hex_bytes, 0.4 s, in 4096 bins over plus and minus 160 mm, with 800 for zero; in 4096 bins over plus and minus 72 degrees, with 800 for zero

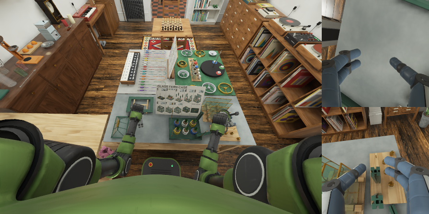R 534 750 321, 77 64 -4, -5 0 -100, 35, tips 0 -27 145, 12 25 146, -12 25 146. L -183 884 357, -1 94 -33, -30 31 90, 55, tips 0 36 145, 12 -36 147, -12 -36 146. Base. Camera 951, 0 86 51, 100 0 0

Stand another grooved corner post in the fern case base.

6BB7EC907800800800BA7800800800800800800800800800800800800800800800900800800800800800800800800800800800800
